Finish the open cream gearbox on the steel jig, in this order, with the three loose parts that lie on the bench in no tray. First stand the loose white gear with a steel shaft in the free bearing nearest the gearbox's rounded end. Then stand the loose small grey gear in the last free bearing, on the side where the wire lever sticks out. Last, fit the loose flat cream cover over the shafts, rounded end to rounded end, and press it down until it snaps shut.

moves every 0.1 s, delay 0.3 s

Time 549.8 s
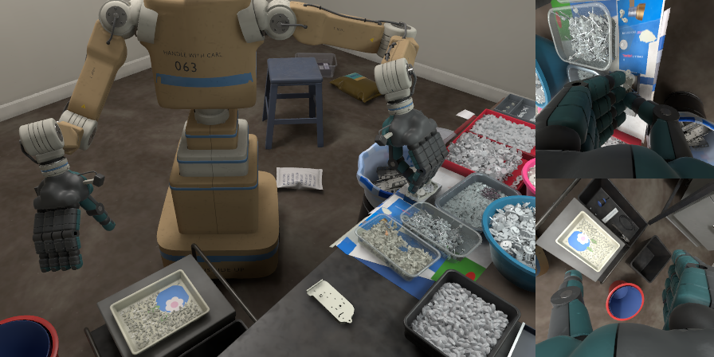C539 R392692425522591465476471407156t500404681i543593684m514593684r486593684l457593684e360671518 L600669458532588466438547563000t500511678i543491682m514491682r486491682l457491682e600619561

hold
Lt500497498
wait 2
Lt500497498
hold
Lt500497498
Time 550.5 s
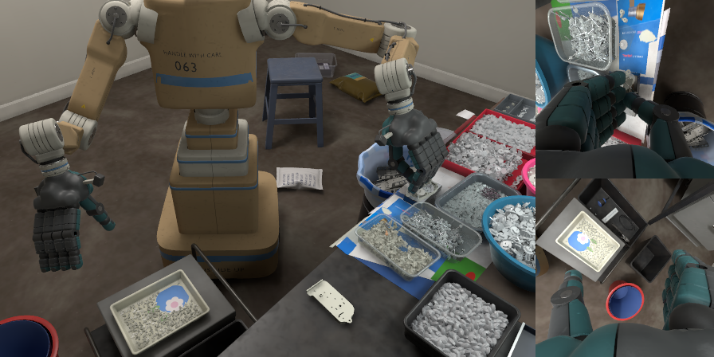C539 R392692425522591465476471407156t500404681i543593684m514593684r486593684l457593684e360671518 L600669458532588466438547563000t500510678i543491682m514491682r486491682l457491682e600619561

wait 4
L500497502
hold
L500497502
L499496502
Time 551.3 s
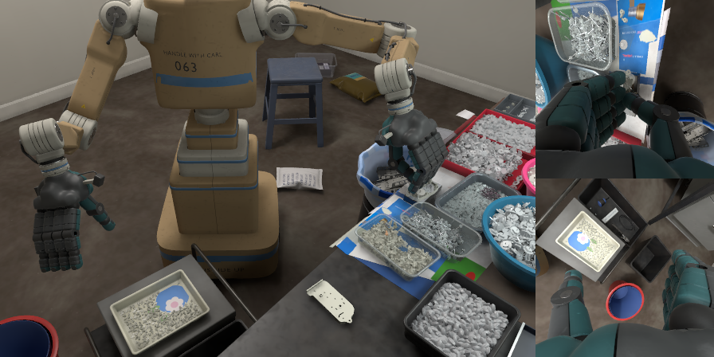C539 R392692425522591465476471407156t500404681i543593684m514593684r486593684l457593684e360671518 L600669458532588466438547563000t500509677i543491682m514491682r486491682l457491682e600619561

hold
L499496503
hold
L500496503
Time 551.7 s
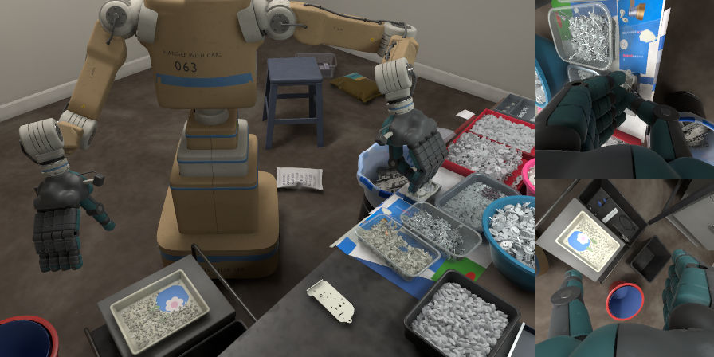C539 R392692425522591465476471407156t500404681i543593684m514593684r486593684l457593684e360671518 L600669458532588466438547563000t500509677i543491682m514491682r486491682l457491682e600619561

L499496502
L499496502
L499496502
L499496503
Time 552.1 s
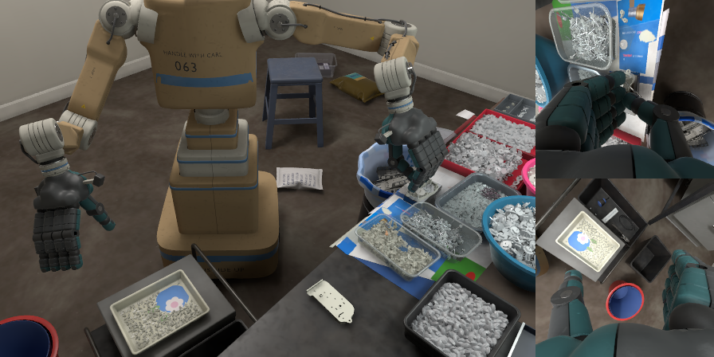C539 R392692425522591465476471407156t500404681i543593684m514593684r486593684l457593684e360671518 L600668459533588466438547563000t500509677i543491682m514491682r486491682l457491682e600618561

L499495503
L499495503
L499496503
L499496503
